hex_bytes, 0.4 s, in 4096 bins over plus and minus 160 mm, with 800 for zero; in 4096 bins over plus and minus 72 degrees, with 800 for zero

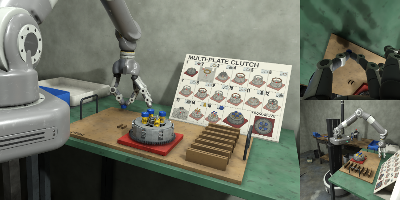R -83 297 1098, 0 100 0, 100 0 -4, 0, tips 0 -13 176, 30 106 171, 0 10 178, -30 105 171. Camera 360, 2 25 97, 100 -7 0

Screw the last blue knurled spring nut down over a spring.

54491742F8037FE45FFFF8008008008007B181F8008008008007D681A
